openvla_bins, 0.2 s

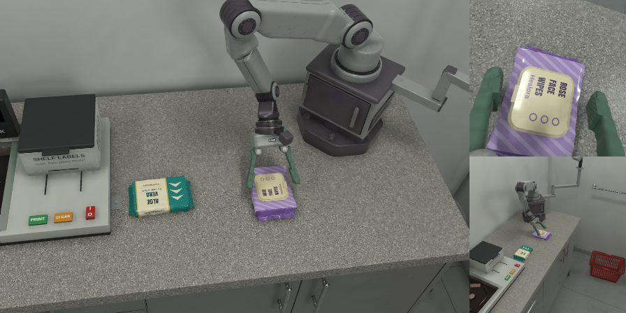R 92 61 1241, 8 99 16, -99 10 -14, 100. Camera 1953, 5 -64 -77

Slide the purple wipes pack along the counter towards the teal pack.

127 138 139 128 129 129 255
